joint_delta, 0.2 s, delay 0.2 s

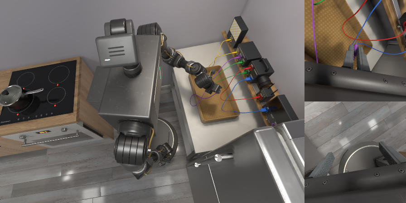R joints -8 11 -49 57 7 -73 -44, 121 -251 621, -27 -40 -88, -96 11 24, 110. L joints 13 26 -33 121 -32 -91 125, 491 214 1004, 61 13 -78, 67 -60 43, 9. Torso joints 936. Base. Camera 198 -327 1968, -13 41 -90, 99 11 -9

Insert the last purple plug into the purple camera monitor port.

R500500500499500501500500 L621447439413488584470491 B500500500
